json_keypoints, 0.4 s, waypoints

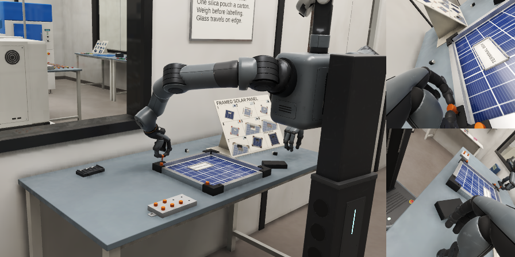R 393 -323 75, 0 0 -100, -9 100 0, 39, tips 17 19 124, 26 75 125, 6 74 125, -13 40 66. L 613 283 52, 0 0 -100, -41 91 0, 2, tips 17 -32 107, 25 -56 109, 6 -45 63, -13 -42 57. Base. Camera -882 1161 620, 80 -55 -24, -56 -83 4
{"right": {"points": [392.9, -323.0, 195.4, 395.8, -352.8, 75.5, 390.4, -293.8, 75.4], "thumb": [17.2, 18.7, 123.9], "index": [26.0, 74.6, 125.3], "middle": [5.6, 74.3, 124.7], "ring": [-13.1, 40.0, 66.4]}, "left": {"points": [612.0, 282.7, 171.6, 607.9, 292.8, 51.5, 617.1, 272.5, 51.6], "thumb": [16.9, -31.5, 107.2], "index": [24.7, -55.6, 109.2], "middle": [5.6, -45.1, 63.5], "ring": [-13.5, -42.2, 56.8]}, "base": [0.0, 0.0, 0.000]}

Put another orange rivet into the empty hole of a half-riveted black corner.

{"right": {"points": [392.9, -322.9, 195.5, 395.7, -352.7, 75.6, 390.4, -293.6, 75.4], "thumb": [17.1, 18.9, 123.9], "index": [25.9, 74.7, 125.3], "middle": [5.6, 74.4, 124.6], "ring": [-13.2, 40.0, 66.5]}, "left": {"points": [611.0, 282.4, 163.8, 606.5, 292.3, 43.8, 615.0, 273.6, 43.7], "thumb": [18.3, -36.8, 105.1], "index": [23.8, -49.0, 105.6], "middle": [5.6, -45.2, 63.5], "ring": [-13.3, -41.4, 57.3]}}
